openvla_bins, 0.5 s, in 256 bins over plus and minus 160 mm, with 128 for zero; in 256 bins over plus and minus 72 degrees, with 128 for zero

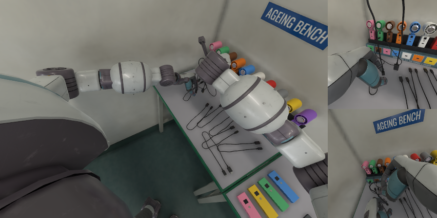R 215 -216 690, -21 -15 97, 95 -25 17, 0, tips 24 49 133, 28 65 136, 9 56 78. L 188 -111 866, 49 63 60, -43 77 -46, 11, tips 21 -36 154, 23 -80 155, 9 -54 93. Base. Camera 742, 0 -57 -82

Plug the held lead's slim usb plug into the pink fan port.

128 128 128 128 128 128 0 128 128 128 128 128 128 128 128 128 132 124 132 125 128 127 1 128 121 128 129 135 128 128 128 128 128 128 128
